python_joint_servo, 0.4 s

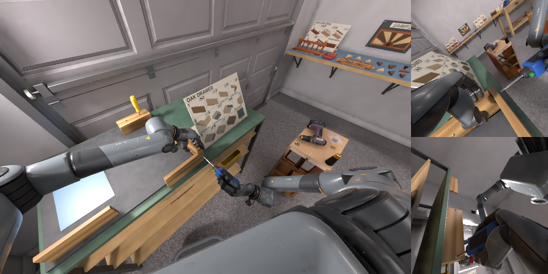R joints 8 66 -69 84 -147 -82 130, 355 -194 40, 91 42 7, -38 73 57, 36, tips 7 19 122, 25 68 124, 6 76 125, -14 67 122. L joints 66 38 -80 101 68 -36 10, 528 -99 99, 0 -9 -100, -34 94 -8, 30, tips 17 -23 123, 26 -70 125, 6 -69 124, -15 -70 121. Torso joints 723. Base. Camera 119 -26 635, 63 -22 -75, -33 -94 0
right.servo_j([0.138, 1.148, -1.198, 1.474, -2.574, -1.433, 2.270])
right.gripper.move(0.036)
right.move_thumb(0.007, 0.019, 0.122)
right.move_index(0.025, 0.068, 0.124)
right.move_middle(0.006, 0.076, 0.125)
right.move_ring(-0.014, 0.067, 0.122)
left.servo_j([1.156, 0.666, -1.401, 1.755, 1.182, -0.633, 0.176])
left.gripper.move(0.030)
left.move_thumb(0.017, -0.023, 0.123)
left.move_index(0.026, -0.070, 0.125)
left.move_middle(0.006, -0.069, 0.124)
left.move_ring(-0.015, -0.070, 0.121)
torso.move(0.723)
base.move(0.000, 0.000, 0.000)

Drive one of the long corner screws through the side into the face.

right.servo_j([0.148, 1.146, -1.196, 1.469, -2.575, -1.432, 2.280])
right.gripper.move(0.021)
right.move_thumb(0.018, 0.065, 0.103)
right.move_index(0.024, 0.043, 0.115)
right.move_middle(0.006, 0.058, 0.119)
right.move_ring(-0.014, 0.064, 0.121)
left.servo_j([1.146, 0.636, -1.430, 1.712, 1.202, -0.648, 0.162])
left.gripper.move(0.034)
left.move_index(0.026, -0.071, 0.125)
left.move_middle(0.006, -0.077, 0.129)
left.move_ring(-0.015, -0.071, 0.121)
torso.move(0.721)
